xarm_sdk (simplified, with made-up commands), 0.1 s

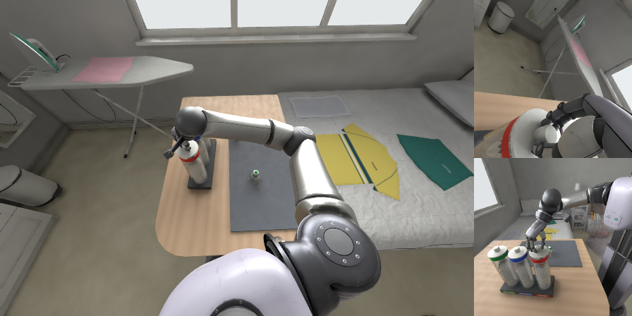R 493 26 289, 0 -1 -100, 92 39 -1, 19, tips 13 21 105, 20 52 106, 5 53 105, -8 35 52. Base. Head -21 57. Camera 116 -26 736, 50 -19 -84, -36 -93 0
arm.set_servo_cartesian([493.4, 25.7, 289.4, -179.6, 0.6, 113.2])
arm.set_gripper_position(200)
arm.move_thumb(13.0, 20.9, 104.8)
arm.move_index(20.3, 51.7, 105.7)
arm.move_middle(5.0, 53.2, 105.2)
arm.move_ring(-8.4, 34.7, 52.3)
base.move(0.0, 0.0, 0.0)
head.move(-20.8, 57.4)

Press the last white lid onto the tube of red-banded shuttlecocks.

arm.set_servo_cartesian([493.6, 26.0, 283.8, -179.6, 0.8, 113.2])
arm.set_gripper_position(46)
arm.move_thumb(12.9, 24.2, 103.7)
arm.move_index(19.9, 49.6, 105.1)
arm.move_middle(5.0, 51.8, 105.2)
arm.move_ring(-8.4, 34.8, 52.2)
base.move(-0.3, -0.2, 0.0)
